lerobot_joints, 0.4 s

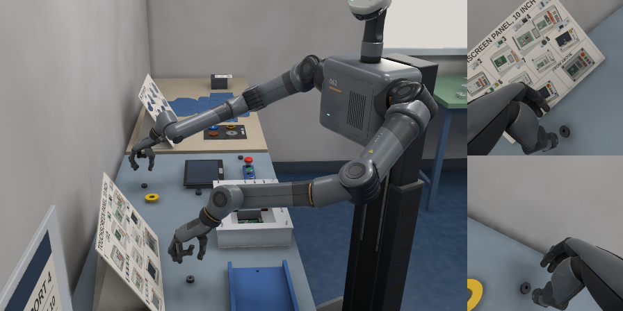R joints 21 57 -26 63 35 -46 50, 605 -609 94, 1 0 -100, 77 -64 1, 41, tips 17 18 123, 26 75 125, 6 75 125, -13 40 67. L joints 54 28 -70 70 40 -44 40, 684 26 94, -1 0 -100, -91 41 1, 41, tips 17 -18 124, 26 -75 125, 6 -75 125, -13 -40 67. Torso joints 763. Base. Camera 1133 1101 928, -44 -80 -41, -88 48 1
{"right_j1.pos": 21.1, "right_j2.pos": 56.6, "right_j3.pos": -26.1, "right_j4.pos": 62.6, "right_j5.pos": 35.0, "right_j6.pos": -45.9, "right_j7.pos": 50.3, "right_grip.pos": 43, "right_thumb_x.pos": 17.0, "right_thumb_y.pos": 17.6, "right_thumb_z.pos": 123.5, "right_index_x.pos": 26.1, "right_index_y.pos": 75.4, "right_index_z.pos": 124.6, "right_middle_x.pos": 5.6, "right_middle_y.pos": 75.3, "right_middle_z.pos": 124.5, "right_ring_x.pos": -13.1, "right_ring_y.pos": 40.3, "right_ring_z.pos": 67.1, "left_j1.pos": 54.1, "left_j2.pos": 28.1, "left_j3.pos": -69.7, "left_j4.pos": 70.3, "left_j5.pos": 40.1, "left_j6.pos": -43.6, "left_j7.pos": 40.3, "left_grip.pos": 42, "left_thumb_x.pos": 16.9, "left_thumb_y.pos": -18.0, "left_thumb_z.pos": 123.6, "left_index_x.pos": 26.1, "left_index_y.pos": -75.0, "left_index_z.pos": 124.9, "left_middle_x.pos": 5.6, "left_middle_y.pos": -75.1, "left_middle_z.pos": 124.7, "left_ring_x.pos": -13.1, "left_ring_y.pos": -40.3, "left_ring_z.pos": 67.0, "t1.pos": 763.2, "forward.pos": 0.0, "left.pos": 0.0, "turn_left.pos": 0.0}

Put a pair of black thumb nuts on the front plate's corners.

{"right_j1.pos": 22.2, "right_j2.pos": 53.7, "right_j3.pos": -27.4, "right_j4.pos": 57.5, "right_j5.pos": 33.7, "right_j6.pos": -42.6, "right_j7.pos": 49.8, "right_grip.pos": 43, "right_thumb_x.pos": 17.1, "right_thumb_y.pos": 17.2, "right_thumb_z.pos": 123.8, "right_index_x.pos": 26.0, "right_index_y.pos": 75.4, "right_index_z.pos": 124.6, "right_middle_x.pos": 5.6, "right_middle_y.pos": 75.3, "right_middle_z.pos": 124.9, "right_ring_x.pos": -13.1, "right_ring_y.pos": 40.3, "right_ring_z.pos": 67.4, "left_j1.pos": 52.8, "left_j2.pos": 25.4, "left_j3.pos": -70.5, "left_j4.pos": 65.4, "left_j5.pos": 39.0, "left_j6.pos": -40.4, "left_j7.pos": 39.7, "left_grip.pos": 42, "left_thumb_x.pos": 16.8, "left_thumb_y.pos": -17.6, "left_thumb_z.pos": 123.8, "left_index_x.pos": 26.4, "left_index_y.pos": -75.2, "left_index_z.pos": 125.0, "left_middle_x.pos": 5.6, "left_middle_y.pos": -75.2, "left_middle_z.pos": 124.7, "left_ring_x.pos": -13.1, "left_ring_y.pos": -41.0, "left_ring_z.pos": 66.6, "t1.pos": 763.2, "forward.pos": 0.1, "left.pos": 0.0, "turn_left.pos": 0.0}
